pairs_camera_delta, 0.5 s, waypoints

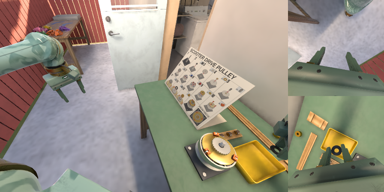R 463 182 357, 22 78 58, -58 59 -57, 32. L -318 -6 490, 0 71 70, -65 53 -54, 67. Base. Camera 520, 0 -72 -70

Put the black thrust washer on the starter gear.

R: position x=-151 y=-39 z=-23 rotation rx=-0.3 ry=-18.2 rz=-17.0 grip=-10 | L: position x=+0 y=+0 z=+0 | base forward=+0 left=+0 turn_left=+0.0
